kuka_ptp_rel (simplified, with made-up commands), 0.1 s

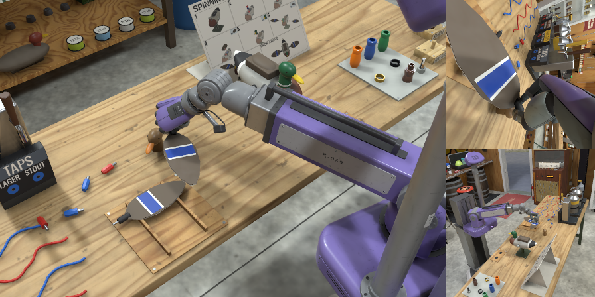R joints -35 98 31 7 -55 -63, 574 367 144, 52 -17 -84, 13 99 -11, 0, tips 15 38 121, 16 63 122, 7 32 70, -8 29 64, -17 31 57. Torso joints 585. Base. Camera -360 667 1043, 64 -30 -71, -44 -90 -1

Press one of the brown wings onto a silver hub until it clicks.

PTP_REL {A1 0.31, A2 0.10, A3 -0.5, A4 -2.97, A5 -0.28, A6 4.75}
